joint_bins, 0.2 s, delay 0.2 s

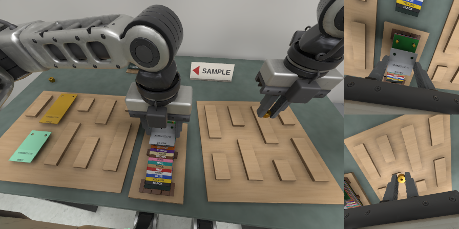R joints 113 53 -105 123 -77 85 -113, 360 -190 105, 0 0 -100, 0 -100 0, 17. L joints 84 26 -79 126 91 -100 100, 298 49 79, 0 0 -100, 1 -100 0, 57. Torso joints 358. Base. Head 6 52. Camera 115 8 375, 62 7 -78, 11 -99 0

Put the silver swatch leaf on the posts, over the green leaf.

128 128 128 128 128 128 128 28 128 127 127 119 127 127 120 121 128 128 128 128 128 128
